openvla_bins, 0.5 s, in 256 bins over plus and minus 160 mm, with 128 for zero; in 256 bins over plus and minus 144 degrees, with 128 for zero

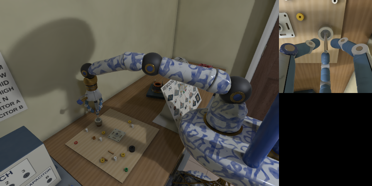R -251 102 889, 0 84 54, -48 -47 74, 24, tips 0 -20 147, 17 10 147, -17 10 146. Base. Camera 681, 0 -85 -53

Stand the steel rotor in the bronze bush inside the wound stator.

128 130 129 128 128 128 23 128 133 128 124 126 128 131 126 128 128 128 128
